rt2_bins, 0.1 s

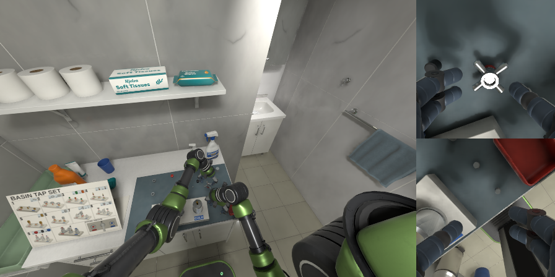R 382 -117 1033, 1 0 -100, -58 -82 -1, 51, tips 0 -35 145, 12 34 147, -12 34 146. L 562 -103 976, 0 0 -100, -54 -84 0, 52, tips 0 35 146, 12 -34 147, -12 -34 147. Base. Camera 115 -17 1792, 71 -14 -69, -19 -98 0

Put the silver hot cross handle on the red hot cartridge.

0 128 128 128 128 128 128 151 128 128 128 128 128 128 128 128 128 128 128 128 128 128 128 149 128 128 128 128 128 128 128 128 128 128 128 128
